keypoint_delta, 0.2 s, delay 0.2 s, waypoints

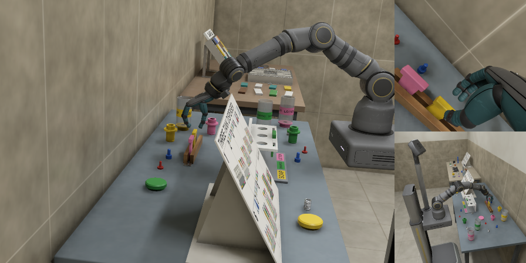R 18 441 1535, 0 100 0, -99 0 14, 25, tips 13 20 105, 20 58 105, 5 58 105. Base. Camera 539, 2 29 96, 100 -6 0

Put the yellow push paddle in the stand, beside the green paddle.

R501518501503499498494499499t500500500i500500501m500501500 B501499500
